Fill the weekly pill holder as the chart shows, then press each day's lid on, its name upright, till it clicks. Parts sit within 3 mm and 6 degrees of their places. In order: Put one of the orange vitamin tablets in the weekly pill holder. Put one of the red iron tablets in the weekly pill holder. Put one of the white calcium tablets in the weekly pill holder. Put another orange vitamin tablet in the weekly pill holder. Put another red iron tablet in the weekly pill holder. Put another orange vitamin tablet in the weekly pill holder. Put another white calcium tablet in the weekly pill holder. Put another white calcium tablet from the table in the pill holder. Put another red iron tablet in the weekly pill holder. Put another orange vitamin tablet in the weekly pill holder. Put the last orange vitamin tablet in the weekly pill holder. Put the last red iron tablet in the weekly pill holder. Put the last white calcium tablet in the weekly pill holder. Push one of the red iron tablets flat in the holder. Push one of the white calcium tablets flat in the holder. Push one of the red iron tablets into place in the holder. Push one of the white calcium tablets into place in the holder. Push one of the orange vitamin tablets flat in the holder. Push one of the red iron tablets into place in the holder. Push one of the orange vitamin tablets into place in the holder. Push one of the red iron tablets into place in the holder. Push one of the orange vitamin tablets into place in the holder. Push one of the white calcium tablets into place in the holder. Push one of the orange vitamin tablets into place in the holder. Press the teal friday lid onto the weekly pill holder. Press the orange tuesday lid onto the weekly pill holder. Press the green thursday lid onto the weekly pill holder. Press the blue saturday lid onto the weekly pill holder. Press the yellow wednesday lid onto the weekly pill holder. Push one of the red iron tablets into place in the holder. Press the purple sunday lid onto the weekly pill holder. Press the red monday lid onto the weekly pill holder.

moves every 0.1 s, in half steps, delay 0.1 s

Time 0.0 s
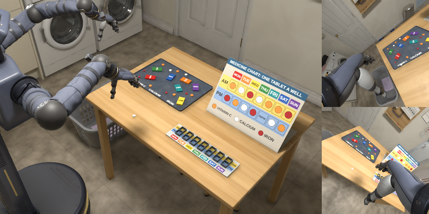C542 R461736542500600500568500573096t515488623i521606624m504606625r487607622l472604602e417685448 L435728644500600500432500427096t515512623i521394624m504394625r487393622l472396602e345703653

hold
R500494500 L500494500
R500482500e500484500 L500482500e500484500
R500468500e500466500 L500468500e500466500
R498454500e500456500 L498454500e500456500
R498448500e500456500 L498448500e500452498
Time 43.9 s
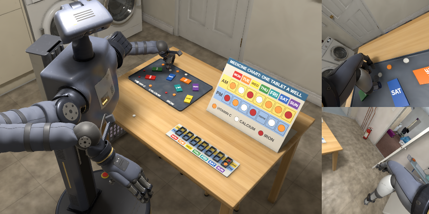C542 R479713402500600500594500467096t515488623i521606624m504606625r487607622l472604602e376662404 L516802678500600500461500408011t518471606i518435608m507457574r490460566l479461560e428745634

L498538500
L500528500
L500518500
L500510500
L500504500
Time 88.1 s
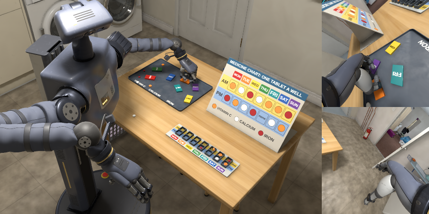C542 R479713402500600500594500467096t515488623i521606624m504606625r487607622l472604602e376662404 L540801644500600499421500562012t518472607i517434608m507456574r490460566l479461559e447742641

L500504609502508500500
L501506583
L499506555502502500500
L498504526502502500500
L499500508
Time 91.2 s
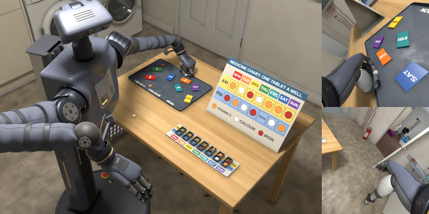C542 R479713402500600500594500467096t515488623i521606624m504606625r487607622l472604602e376662404 L540810666500600500425500566004t518467606i518441608m507456567r490459560l479460555e463742641

L500484498
L496476485e478486509
L491470468500498502500e458488507
L486468437500496502500e437496504
L481468408500492500500
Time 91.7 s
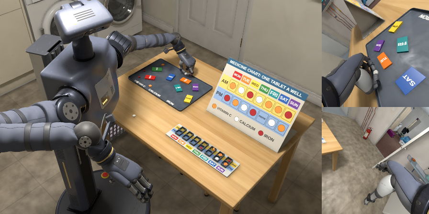C542 R479713402500600500594500467096t515488623i521606624m504606625r487607622l472604602e376662404 L539806664500600500425500566004t518467606i518440608m507456566r490459559l479459553e458740642

L478478387500492500500
L480490377498492500500
L487496372498492500500
L491498371498492500500
L497500372498490500500
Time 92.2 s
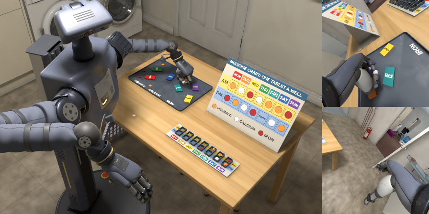C542 R479713402500600500594500467096t515488623i521606624m504606625r487607622l472604602e376662404 L534801634499600500420499560004t518467606i518440608m507456566r490459559l479459553e440742639

L503500373498490500500
L511498372500492500500t500498500i501504498
L519500373500492500500
L528500377498490498500
L536500380498490500500
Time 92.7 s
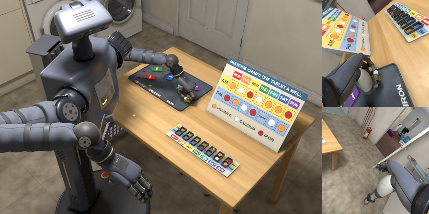C542 R479713402500600500594500467096t515488623i521606624m504606625r487607622l472604602e376662404 L536801599499600501415499553004t518467607i518441608m507456566r490459559l479459553e441748636

L544500382500490500500e572566447
L551500385500490500500e578568432
L553498385498492500500e578564422
L549498384498492500500
L540500381500490498500
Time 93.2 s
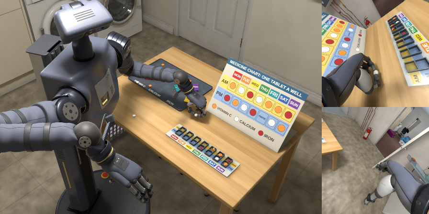C542 R479713402500600500594500467096t515488623i521606624m504606625r487607622l472604602e376662404 L548801567499600500411499545004t518468607i518441608m507456566r490459559l479459553e460765620

L530500377500490498500
L514498377500492500500
L501500385500492500500
L492500414
L491500446498496500500
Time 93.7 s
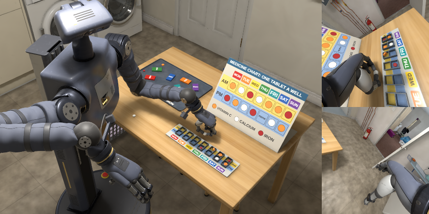C542 R479713402500600500594500467096t515488623i521606624m504606625r487607622l472604602e376662404 L554801534499600500407499538004t518468607i518441608m507456566r490459559l479459553e474776594

L494500475
hold
hold
hold
hold
hold
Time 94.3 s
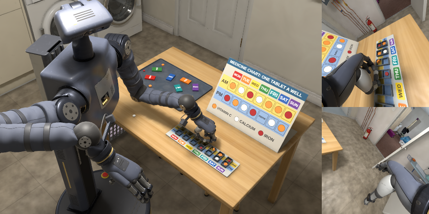C542 R479713402500600500594500467096t515488623i521606624m504606625r487607622l472604602e376662404 L553801527499600500407500536004t518468607i518441608m507456566r490459559l479459553e475778588

L500512502
L502524502
L502526502
L500518500i500502499
Lt500499500i500501500
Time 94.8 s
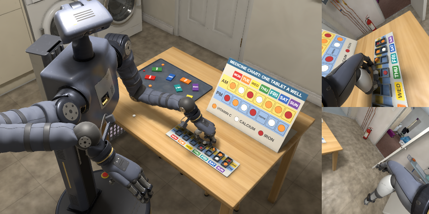C542 R479713402500600500594500467096t515488623i521606624m504606625r487607622l472604602e376662404 L553805527499600500407500536004t518468607i518441608m507456566r490459559l479459553e474778589

L500502500t500501500i500499500
Lt500502500i500498500
Lt500505500i499493500m500500504r500500502l500501502
Lm500500506r500502503l500502503
Lr500502503
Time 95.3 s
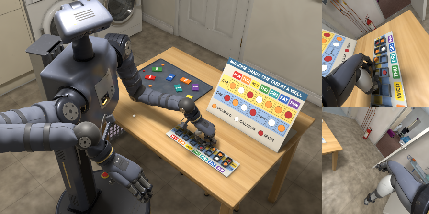C542 R479713402500600500594500467096t515488623i521606624m504606625r487607622l472604602e376662404 L553806527499600500407500536007t518469607i518438608m507456567r490459560l479459554e473778589

Lm500500504r500501503l501501503
hold
Lr500500502
Lr500500502l500500502
Lm499500501
Lr500499501
Lr500499501
L500492500
L500484502500502498500
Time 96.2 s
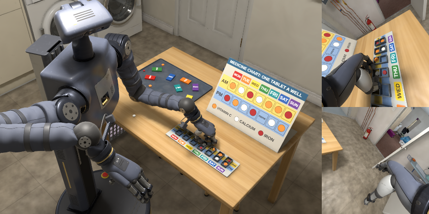C542 R479713402500600500594500467096t515488623i521606624m504606625r487607622l472604602e376662404 L553806527499600500407500536012t518472607i517434608m506456574r490460565l479461559e473778589

L498476514500508498500
L495476532500516500500
L490484561500532502500
L483496588500548502500
L476500608500558500500
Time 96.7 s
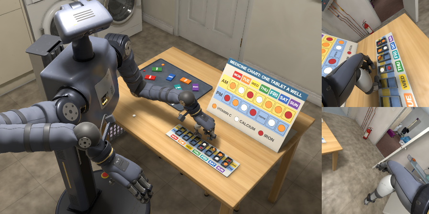C542 R479713402500600500594500467096t515488623i521606624m504606625r487607622l472604602e376662404 L552801534500600500412500548012t518472607i517434608m506456574r490460566l479461560e474775598

L469500614500564500500e484418635
L459498613500566500500e478408622
L450498609500566502500e475406603
L438500603500564502500e470412582
L428500594500564502500e463424563
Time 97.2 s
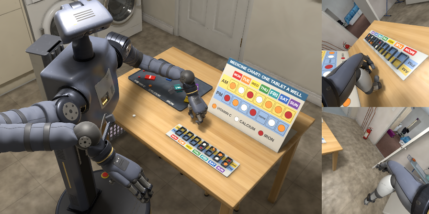C542 R479713402500600500594500467096t515488623i521606624m504606625r487607622l472604602e376662404 L542801564500600501454499589012t518472607i517434608m506456574r490460566l479461560e469753632

L414500581500566502500e458440546
L402502569500566502500
L390502551500566502500
L383502535502566502500
L377502518502566502500
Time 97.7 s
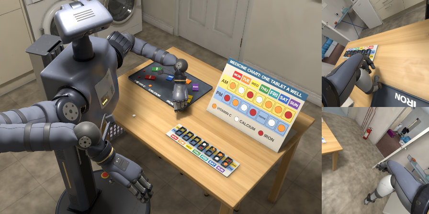C542 R479713402500600500594500467096t515488623i521606624m504606625r487607622l472604602e376662404 L519800584501600500512500599012t518472607i517434608m506456574r490460566l479461560e457737644

L376502504502566502500
L376506490502566502500
L379508482502566502500
L383508475502564502500
L391508470500560502500
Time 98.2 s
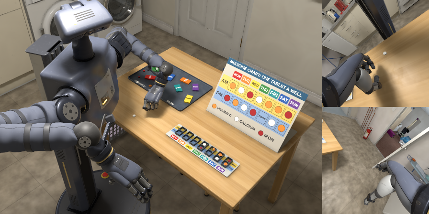C542 R479713402500600500594500467096t515488623i521606624m504606625r487607622l472604602e376662404 L486801584501600500567499574012t518472607i517434608m506456574r490460566l479461560e448729647

L419508475500546502500
L450506484500528502500
L475504492500512502500
L492502497500504500500
L500500500
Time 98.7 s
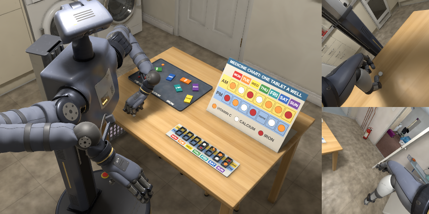C542 R479713402500600500594500467096t515488623i521606624m504606625r487607622l472604602e376662404 L467803578500600500589500545012t518472607i517434608m506456574r490460566l479461560e452728648

hold
hold
hold
L498518500
L498536500
L500536500
